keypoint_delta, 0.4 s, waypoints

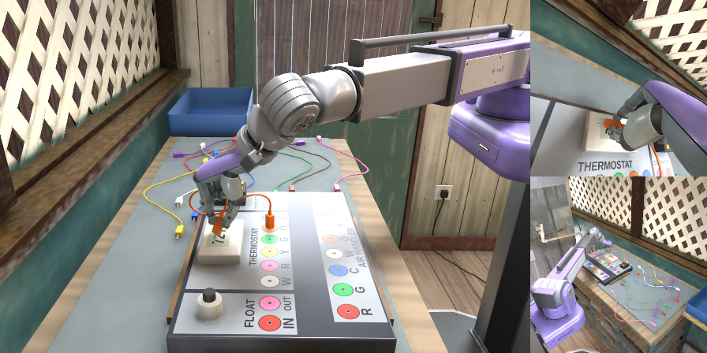R -73 345 615, 0 100 3, -91 -1 42, 0, tips 14 38 122, 17 60 122, 7 33 71, -8 29 64, -17 31 57. Base. Camera 467, 0 40 92, 100 0 0

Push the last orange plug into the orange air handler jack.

R550502487519491558517491553t502514495i501488497m500500500r500500499l501500501 B500500500
